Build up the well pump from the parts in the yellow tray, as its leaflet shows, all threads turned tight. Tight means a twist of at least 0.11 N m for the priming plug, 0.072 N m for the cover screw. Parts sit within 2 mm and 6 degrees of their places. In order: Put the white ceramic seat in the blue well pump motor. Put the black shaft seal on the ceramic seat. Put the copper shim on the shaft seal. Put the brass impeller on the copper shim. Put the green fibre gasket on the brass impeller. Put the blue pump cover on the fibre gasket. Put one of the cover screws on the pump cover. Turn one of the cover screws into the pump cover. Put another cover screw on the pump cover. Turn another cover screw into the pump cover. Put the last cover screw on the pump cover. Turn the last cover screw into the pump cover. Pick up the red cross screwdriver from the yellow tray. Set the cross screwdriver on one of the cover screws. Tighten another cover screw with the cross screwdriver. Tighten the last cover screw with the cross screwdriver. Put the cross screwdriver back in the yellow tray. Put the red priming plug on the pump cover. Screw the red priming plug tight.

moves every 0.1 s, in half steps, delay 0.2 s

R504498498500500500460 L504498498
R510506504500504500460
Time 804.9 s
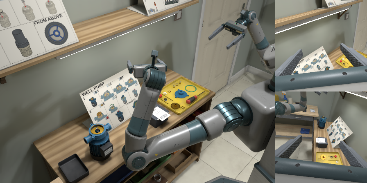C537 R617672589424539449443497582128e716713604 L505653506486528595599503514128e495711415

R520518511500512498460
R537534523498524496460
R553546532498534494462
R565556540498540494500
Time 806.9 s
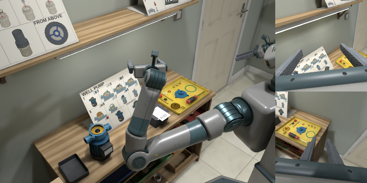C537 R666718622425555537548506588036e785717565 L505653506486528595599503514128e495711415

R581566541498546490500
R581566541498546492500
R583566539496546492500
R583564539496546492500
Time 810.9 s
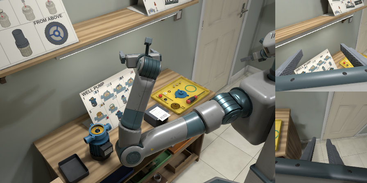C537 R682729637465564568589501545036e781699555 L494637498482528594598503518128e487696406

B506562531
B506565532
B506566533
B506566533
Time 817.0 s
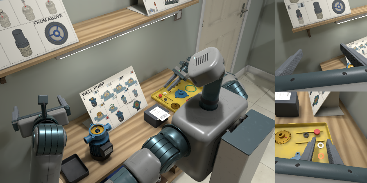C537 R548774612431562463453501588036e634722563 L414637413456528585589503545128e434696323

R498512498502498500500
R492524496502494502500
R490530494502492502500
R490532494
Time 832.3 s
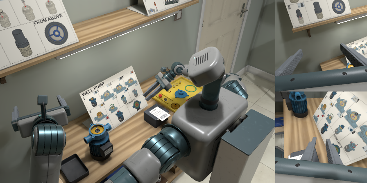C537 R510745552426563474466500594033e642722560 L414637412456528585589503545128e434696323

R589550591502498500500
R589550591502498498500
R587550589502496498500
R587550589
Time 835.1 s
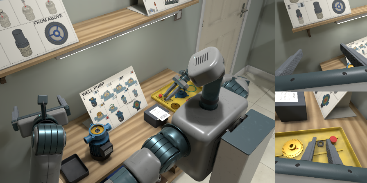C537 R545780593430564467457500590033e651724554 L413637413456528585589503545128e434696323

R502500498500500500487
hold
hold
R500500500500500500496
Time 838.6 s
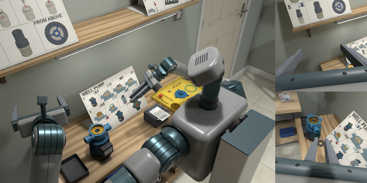C537 R487713506427564476469500595022e592718568 L413637412456528585589503545128e434696323

R401532421500504500500e374524442
R392536435500506500500e388522441
R384538446
R382538448500504502500
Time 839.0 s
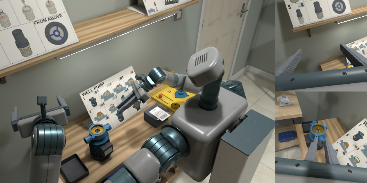C537 R470717491426564478471500596022e567723560 L413637412456528585589503545128e434696323

R388538453500504502500
R403540459500504502500
R431542470
R461542483
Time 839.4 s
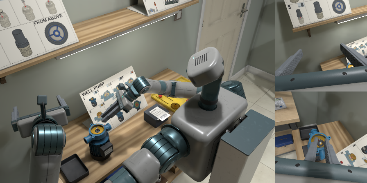C537 R450724482426564479473500596022e551726549 L413637412456528585589503545128e434695323

R486530494
hold
hold
hold
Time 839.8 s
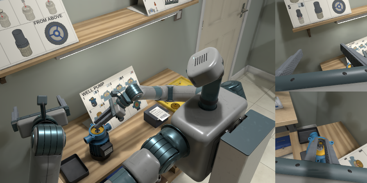C537 R443731478425563480474500597022e546730543 L413637412456528585589503545128e434695323

hold
hold
hold
hold
R504498502
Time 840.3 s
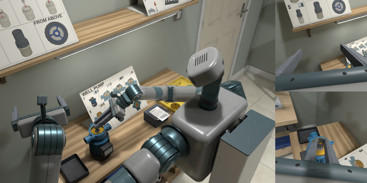C537 R443731478425563480474500597022e546730543 L413637412456528585589503545128e434695323

hold
hold
R504498500
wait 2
R504500500
R506504500
R506508498
R504512500
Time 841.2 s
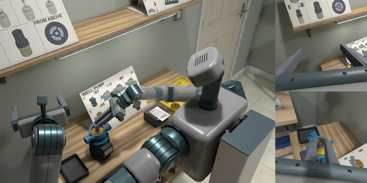C537 R443731479425563480474500597022e547730543 L413637412456528585589503545128e434695323

R504512500
R502512500
R502512500
R502512500
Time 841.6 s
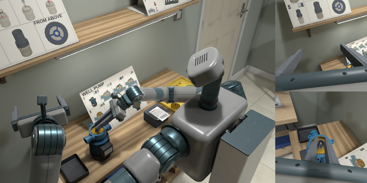C537 R443734479425563480474500597022e548732543 L413637412456528585589503545128e434695323

R504512500
R504512500
R504512500
R502512500
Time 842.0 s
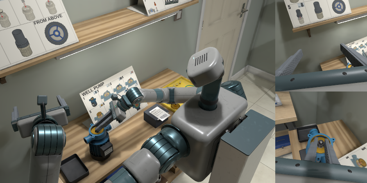C537 R443736479425563480474500597022e549733542 L413637412456528585589503545128e434695323

R502510500500500500510
R502504500500500500508
hold
hold
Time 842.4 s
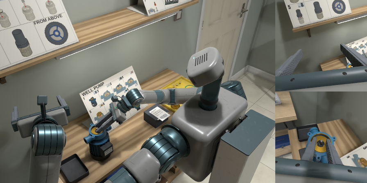C537 R443738479425563480474500597032e550735542 L413637412456528585589503545128e434695323

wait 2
R504480500
R508464504500502500500
R525454525500506500500
R546460553500512500500
R569478582500518500500
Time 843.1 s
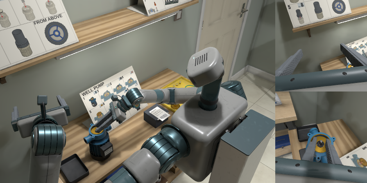C537 R444736479425563480474500597030e549734542 L413637412456528585589503545128e434695323

R583494601500522500500
R591512609500526500500e604510549
R594522611500526502500
R593528609502526502500
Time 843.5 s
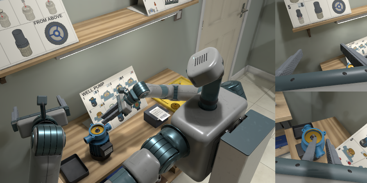C537 R453731490424564487483500599030e557732549 L413637412456528585589503545128e434695323

R593530609502526500500
R591530609502526500500
R592532611500526500500
R594532611500524500500e639498520
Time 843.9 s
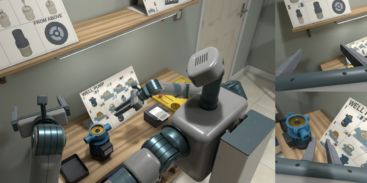C537 R468736509422563499498500600030e578735556 L413637412456528585589503545128e434696323

R596532611500524500500e641490516
R596532611500526500500e638484510
R594532611502526500500e636482502
R594532611502526500500e634476496
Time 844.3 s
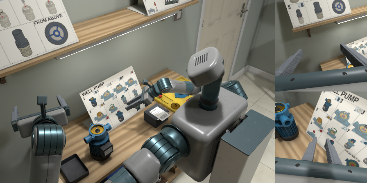C537 R483742529423563510513500599030e602736560 L413637412456528585589503545128e434696323

R593532609502526502500e630472490
R596532611500526502500
R595532609500526500500
R596532611500526500500
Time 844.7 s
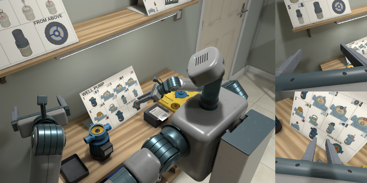C537 R498747548425563522528499596030e625732560 L413637412456528585589503545128e434696323

R596532611502526500500
R596532611502526502500e595448481
R595532609502526500500
R595530609500526500500
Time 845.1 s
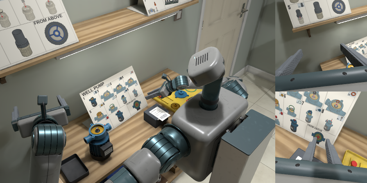C537 R514753567429562533542500591030e645725557 L414637412456528585589503545128e434696323

R595532609500526500500
R597532609500526500500
R597532609502526500500e552454484
R595530609502526502500e544456487
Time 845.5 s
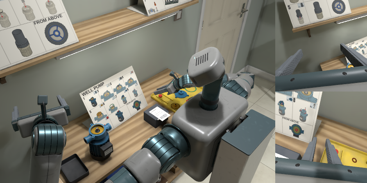C537 R530759586435562543555500583030e659716554 L414637413456528585589503545128e434696323

R595532607502524502500
R587534597500524500500
R577538584500520500500
R552542556500514500500
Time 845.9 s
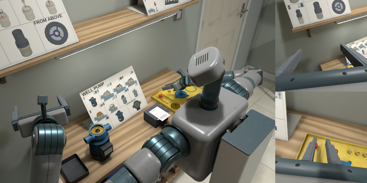C537 R546764605441561553567500574030e667708551 L414637413456528585589503545128e434696323

R533542533
R514530514502504500500
hold
R502504500
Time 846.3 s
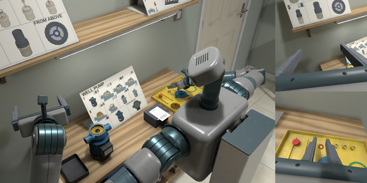C537 R556771617446562558573500568030e669708550 L414637413456528585589503545128e434696323

hold
hold
hold
hold
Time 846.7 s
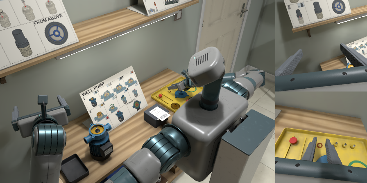C537 R556774617447561559574500567030e669709549 L414637413456528585589503545128e434696323

hold
R500498498
hold
R500498498
R500498498
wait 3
R496516504
R492532508
R492538510498500500500
R494534508
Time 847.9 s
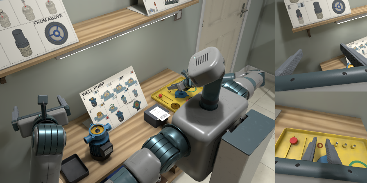C537 R556774617447561559574500568030e669710549 L414637413456528585589503545128e434696323

R496526506e488516502
R498522502
hold
hold
